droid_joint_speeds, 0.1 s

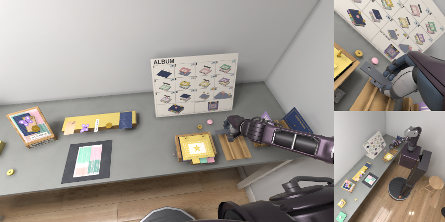R joints 5 74 -46 105 13 -34 72, 400 -366 946, 5 -1 -100, 99 -12 5, 16, tips 13 24 104, 20 53 105, 5 53 106, -8 34 50, -18 34 46. Torso joints 864. Base. Camera 121 -22 1576, 57 -14 -81, -24 -97 0

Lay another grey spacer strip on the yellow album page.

[0.31, -0.47, -0.14, 0.29, -0.10, -0.74, -0.09, 0.98, 0.000, 0.000, 0.000, 0.000, 0.000, 0.000, 0.000, 0.000, 0.000, 0.000, 0.000, 0.000, 0.000, 0.000, 0.000, 0.001, 0.000, 0.000, 0.00]
